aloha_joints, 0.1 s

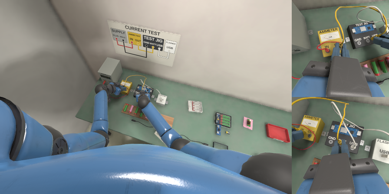R joints -40 12 72 -26 -46 39, 556 90 82, 68 16 -71, 22 -97 0, 11. L joints 17 7 80 39 -62 -63, 588 239 93, 57 -41 -71, -58 -81 0, 10. Torso joints 816. Base. Camera 95 8 903, 47 6 -88, 12 -99 0
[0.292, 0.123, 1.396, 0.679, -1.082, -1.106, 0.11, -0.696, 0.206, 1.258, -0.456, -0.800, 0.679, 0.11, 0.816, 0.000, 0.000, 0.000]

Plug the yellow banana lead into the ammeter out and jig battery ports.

[0.292, 0.123, 1.397, 0.679, -1.083, -1.106, 0.00, -0.696, 0.206, 1.259, -0.456, -0.800, 0.679, 0.00, 0.816, 0.000, 0.000, 0.000]
